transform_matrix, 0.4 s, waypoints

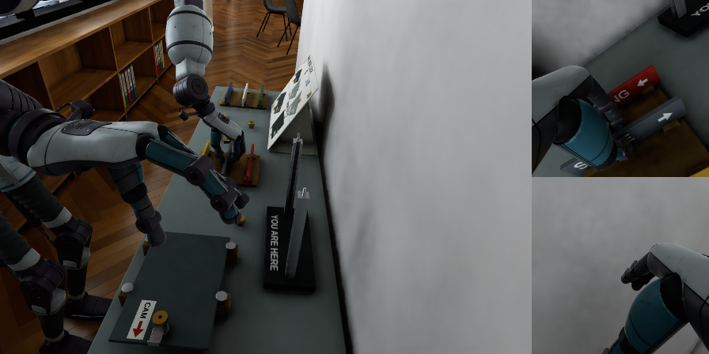R 667 -467 390, 64 -20 -75, 71 -22 67, 119, tips 21 -14 152, 30 130 154, 6 130 155. L 618 196 43, 0 0 -100, -100 2 0, 8, tips 22 -44 153, 30 -71 155, 6 -73 155. Base. Camera 751 -749 663, 0 81 -58, 100 5 7
right matrix: 0.297 0.712 0.636 0.667 0.955 -0.219 -0.200 -0.467 -0.003 0.667 -0.745 0.390; gripper: 0.119; thumb: 0.021 -0.014 0.152; index: 0.030 0.130 0.154; middle: 0.006 0.130 0.155
left matrix: -0.021 -1.000 0.000 0.618 -1.000 0.021 0.000 0.196 0.000 0.000 -1.000 0.043; gripper: 0.008; thumb: 0.022 -0.044 0.153; index: 0.030 -0.071 0.155; middle: 0.006 -0.073 0.155
base: 0.000 0.000 0.000

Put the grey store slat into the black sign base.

right matrix: 0.296 0.714 0.635 0.667 0.955 -0.218 -0.200 -0.467 -0.005 0.666 -0.746 0.391
left gripper: 0.000; thumb: 0.021 -0.046 0.153; index: 0.030 -0.067 0.154; middle: 0.006 -0.067 0.154
